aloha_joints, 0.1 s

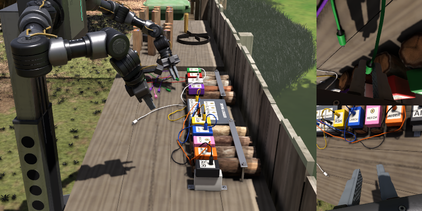R joints 70 78 -69 115 -62 5 -69, 478 -401 1145, 33 41 -85, 33 -89 -30, 27. L joints 40 61 -62 75 -40 8 34, 546 452 922, 41 -42 -81, 82 55 13, 13. Torso joints 917. Base. Camera 589 -1634 1701, -6 91 -42, 100 7 0
[0.700, 1.067, -1.089, 1.317, -0.694, 0.140, 0.598, 0.11, 1.229, 1.366, -1.209, 2.012, -1.083, 0.092, -1.204, 0.24, 0.917, 0.000, 0.000, 0.000]

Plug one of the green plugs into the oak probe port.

[0.690, 1.132, -1.105, 1.450, -0.613, 0.056, 0.422, 0.00, 1.229, 1.366, -1.209, 2.012, -1.083, 0.092, -1.204, 0.24, 0.917, 0.000, 0.000, 0.000]
